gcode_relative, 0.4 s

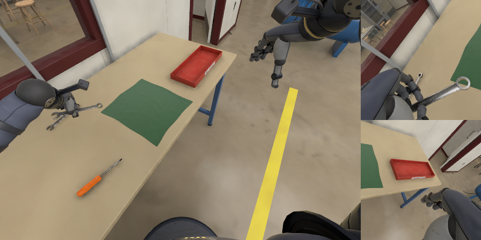R 457 -293 332, 0 0 -100, 100 0 0, 96, tips 15 -12 123, 21 106 124, 4 106 125, -13 107 122, -28 104 102. L 586 315 123, 4 2 -100, -94 -33 -4, 2, tips 17 -34 107, 19 -56 108, 6 -45 63, -10 -43 56, -22 -42 51. Base. Camera 125 -13 587, 61 -10 -79, -16 -99 0

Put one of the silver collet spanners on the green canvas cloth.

T2 G91 G1 X0.0 Y0.0 Z0.0 A0.0 B0.0 C0.0 S0.0
M100 (base) -10.1 0.8 -9.7
